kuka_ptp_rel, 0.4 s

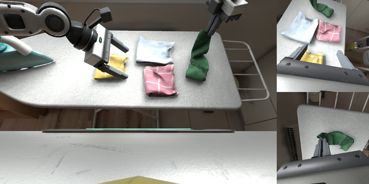R joints 88 44 -97 80 -88 86 -72, 506 -267 970, -7 -2 -100, -95 -31 7, 4. L joints 86 50 -108 118 101 -35 -34, 369 47 965, 0 -67 -74, -100 -1 0, 98. Torso joints 474. Base. Head 0 66. Camera 100 0 1324, 41 0 -91, 0 -100 0

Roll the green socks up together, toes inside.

R: PTP_REL {A1 3.83, A2 5.06, A3 1.70, A4 8.17, A5 0.87, A6 3.30, A7 4.41}
R: GRIP(0.4)
L: PTP_REL {A1 -0.02, A2 -0.01, A3 0.02, A4 -0.04, A5 0.04, A6 -0.02, A7 -0.05}
